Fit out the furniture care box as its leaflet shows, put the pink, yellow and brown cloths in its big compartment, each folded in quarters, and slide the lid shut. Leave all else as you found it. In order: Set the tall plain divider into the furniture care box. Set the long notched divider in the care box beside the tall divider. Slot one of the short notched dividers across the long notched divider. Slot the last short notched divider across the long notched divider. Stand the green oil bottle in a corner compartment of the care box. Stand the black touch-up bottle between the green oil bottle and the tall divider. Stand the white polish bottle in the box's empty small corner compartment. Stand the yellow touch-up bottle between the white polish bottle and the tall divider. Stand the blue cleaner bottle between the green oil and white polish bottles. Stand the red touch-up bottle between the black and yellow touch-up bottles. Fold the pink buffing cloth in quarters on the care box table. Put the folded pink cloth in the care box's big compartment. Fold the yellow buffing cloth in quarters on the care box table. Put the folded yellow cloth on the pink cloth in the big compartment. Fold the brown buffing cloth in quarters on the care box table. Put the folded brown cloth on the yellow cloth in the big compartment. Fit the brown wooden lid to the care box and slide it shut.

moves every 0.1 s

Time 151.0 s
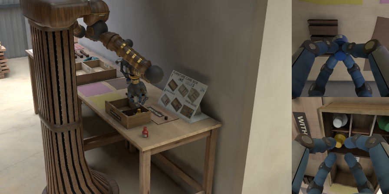C523 R492761846512597519403508521032t500474679i525500678m500526679r474500679e516669736 L466758978500600500402500520019t500519679i519500679m500481679r481500679e364666988

R506499469496500503500 L505492459
R506502466496500502500 L505491459
R506502465496500502500e494481478 L504491459e516504497
R505502466497500502500 L504491459e517503497
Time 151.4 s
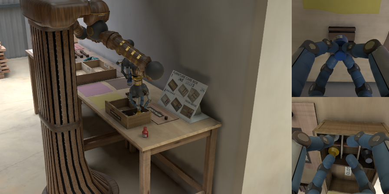C523 R495761832509599513402506521042t500469679i531500679m500531679r469500679e515660727 L469755961500600500402500520019t500519679i519500679m500481679r481500679e369668987

R506502466497500502500 L504492459e518505496
R506502467496500503500 L504495457499500500500e519509493
R506502467496500503500 L504498455e519511491
R506501467497500502500 L505499453498500499500e520512490
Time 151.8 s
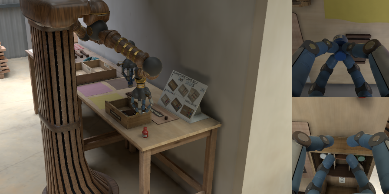C523 R498762817505600508402503521042t500469679i531500679m500531679r469500679e512650717 L472752942500600500402500520019t500519679i519500679m500481679r481500679e376671984

R505502466497500502500 L504499453
R505502466496500502500 L503499453
R506501467496500502500 L504499453498500499500
R506501467496500502500 L504498454
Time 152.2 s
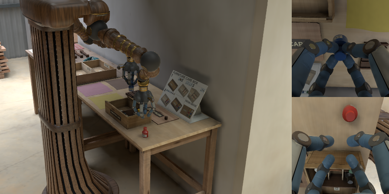C523 R501763802502600503402501520042t500469679i531500679m500531679r469500679e509641710 L474752921501600498402502519019t500519679i519500679m500481679r481500679e385677979

R505503468497500502500 L504498454498500499500e525511485
R503509477 L504499454i481502490r518502490
R502516486499500500500 L504499454499500499500
R501519491499500500500 L503499454498501499500
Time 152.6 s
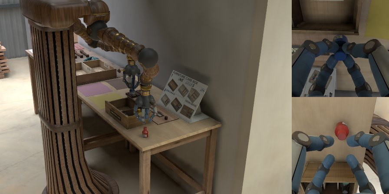C523 R504768791500600501402500520042t500469679i531500679m500531679r469500679e506637706 L477752901502600496402503519019t500519679i519501679m500481679r481501679e397683972

R500518492 L504499454
R499513495 L504499455498500499500e526509478
R499508498 L503499454
R499506500 L503498454499500498500
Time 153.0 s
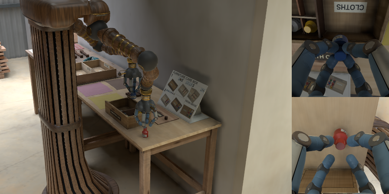C523 R504774789500600500402500521042t500469679i531500679m500531679r469500679e505640707 L480752881503600494402504520019t500519679i519501679m500481679r481501679e408687962

R498506501 L503499454499500498500
R498506501 L504499454498500499500
R499506500 L504499454498500499500e525506472
R499506500 L503498454498500498500e526504472
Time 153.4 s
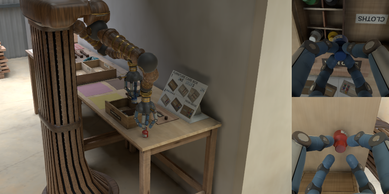C523 R504777789500600500402500520042t500469679i531500679m500531679r469500679e505642707 L483752860504600493402506520019t500519679i519501679m500481679r481501679e419692950

R498506501 L503499456
R498506501 L503502464498500498500
R499506501 L503505472497500498500
R499506501e498507501 L503506476497500498500
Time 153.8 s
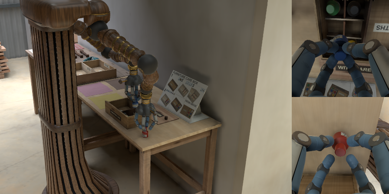C523 R504780789500600500402500520042t500469679i531500679m500531679r469500679e505645708 L485753844506599491402508519019t500519679i519501679m500481679r481501679e427694939

R498505501 L503505478
R498503500 L501503487499501499500
L499501496499501499500
L499499501499500499500
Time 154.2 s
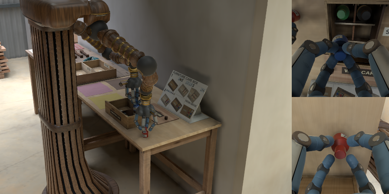C523 R504782789500600500402500520042t500469679i531500679m500531679r469500679e504647708 L486755837507599489402509520019t500519679i519501679m500481679r481501679e429695935

L498499501
hold
R499499500
R499499500
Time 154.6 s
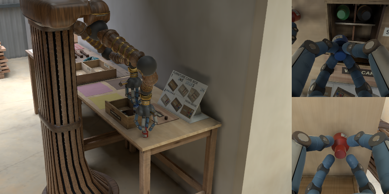C523 R504782789500600500402500520042t500469679i531500679m500531679r469500679e504647708 L486755837507599488402510520019t500519679i519501679m500481679r481501679e428695935

L498500502
R498499501
L498499501
hold
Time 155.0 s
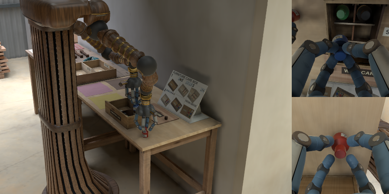C523 R504782789500600500402500520042t500469679i531500679m500531679r469500679e504647708 L486755838507599488402510520019t500519679i519501679m500481679r481501679e428695935

hold
L499504500i481502489m501515491
R499499501t500503500i498500500m500497500r502500500 L498510500
Rt500505500i496500500m500495500r505500500 L498512501
